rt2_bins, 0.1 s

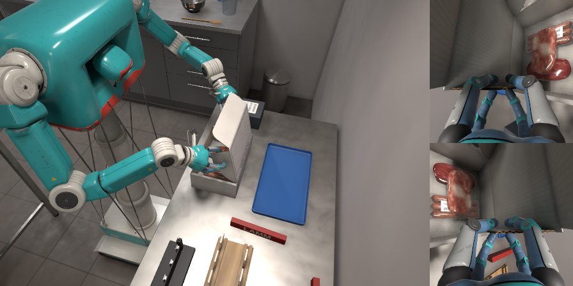R 492 -88 177, 65 51 -56, 71 -68 18, 22, tips 0 -17 123, 16 0 122, 0 19 124, -19 0 123. L 498 145 180, 63 -54 -56, -74 -65 -20, 25, tips 0 19 124, 16 0 124, 0 -20 124, -18 0 123. Base. Camera 641 -674 915, -19 66 -73, 96 27 0

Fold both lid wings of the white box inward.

0 126 128 126 128 128 128 240 128 128 128 128 128 128 128 128 128 128 128 128 126 128 126 128 128 128 240 128 128 128 128 128 128 128 128 128 128 128 128 128 128 128
